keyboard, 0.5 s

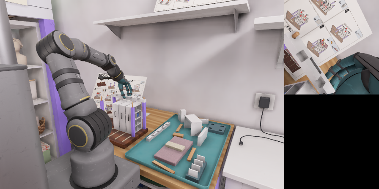R -89 249 912, 17 98 -12, 53 1 85, 28, tips 13 19 105, 20 60 106, 5 60 106. Base. Camera 438, 0 26 97, 100 2 0

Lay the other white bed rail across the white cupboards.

> d31 r30 s13 k7 q5 x5 thumb 0 2 0 index 0 -3 0 middle 0 -2 0
